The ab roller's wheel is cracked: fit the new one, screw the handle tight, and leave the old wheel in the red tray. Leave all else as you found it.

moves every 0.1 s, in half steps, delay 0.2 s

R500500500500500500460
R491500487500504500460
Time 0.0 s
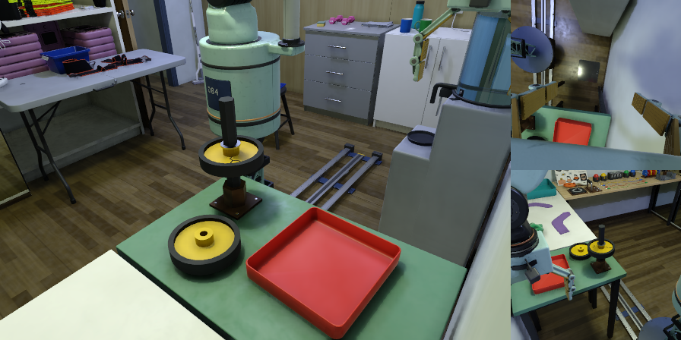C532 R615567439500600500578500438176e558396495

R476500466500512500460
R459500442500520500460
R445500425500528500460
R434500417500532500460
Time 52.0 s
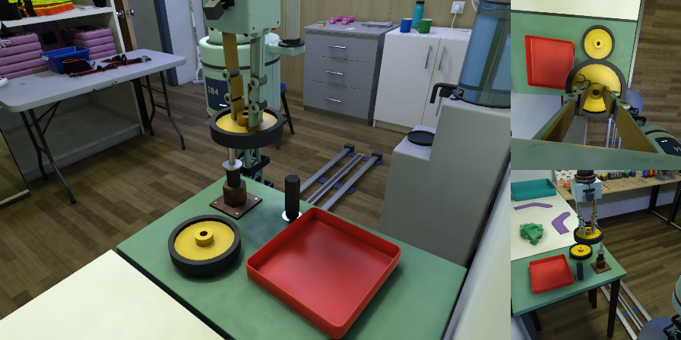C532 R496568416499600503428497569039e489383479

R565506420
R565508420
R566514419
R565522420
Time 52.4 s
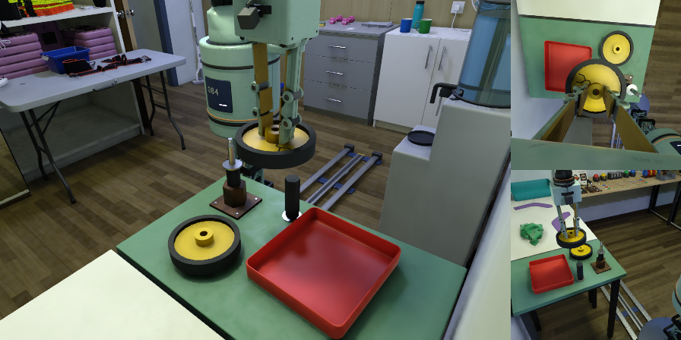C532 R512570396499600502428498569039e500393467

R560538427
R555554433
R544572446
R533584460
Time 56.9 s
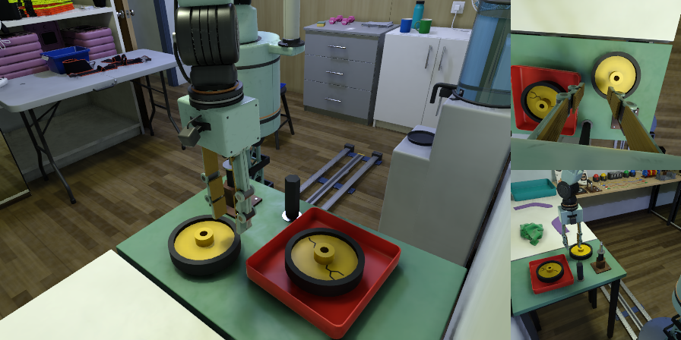C532 R480609387501600499427501569061e477419440

R471532508
R490522502
hold
hold
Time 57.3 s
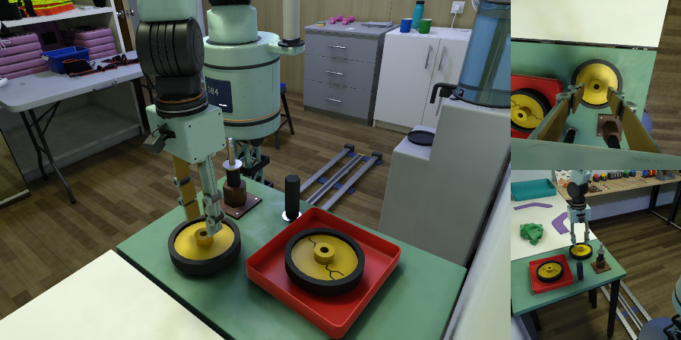C532 R469614390501600500427501569061e471422439

hold
R500522500
R501540498
R502542496
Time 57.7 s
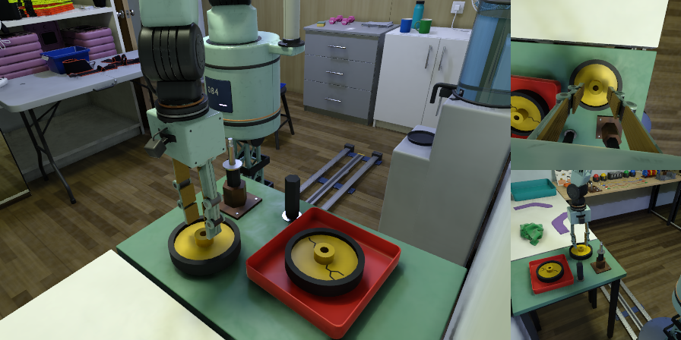C532 R469616389500600500427500569060e472424437

R500528500
R499514502
hold
hold
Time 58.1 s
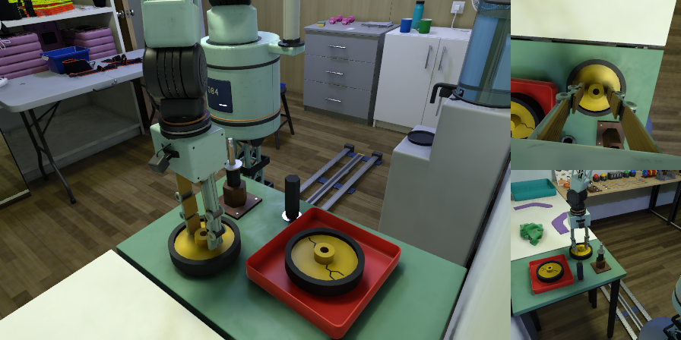C532 R469623389500600501427500569061e472430434

hold
R500500500500500500460
R500500500500500500460
R500500500500500500460
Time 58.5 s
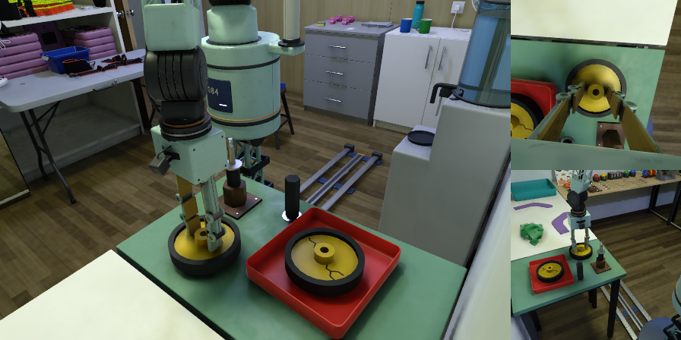C532 R469624389500600500427500569061e472430434

R500500500500500500460
R500500500500500500460
R500500500500500500490
R500496500500500500490
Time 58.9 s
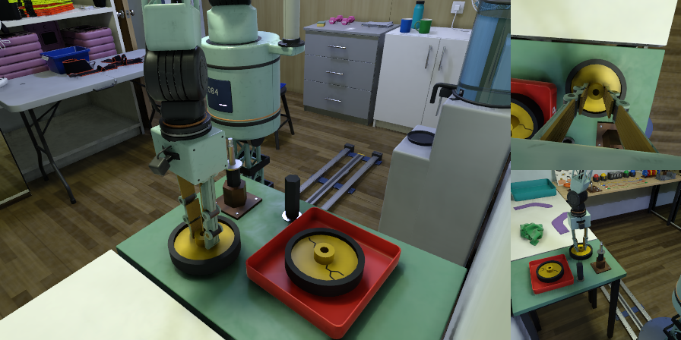C532 R469624389500600500427500569039e472430434

R500474500500500500490
R501446498
R500416500
R500398500
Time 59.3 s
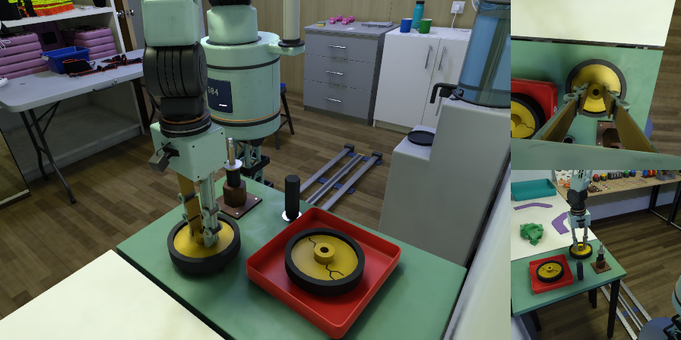C532 R469618389500600500427500569039e472425436

R500388500
R500388500
R501392503
R504394511
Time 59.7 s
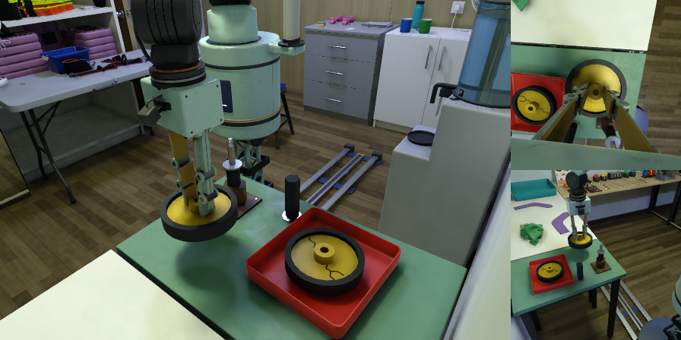C532 R469595389500600500427500569039e473409449

R511404532
R520418556
R526444579
R532466595
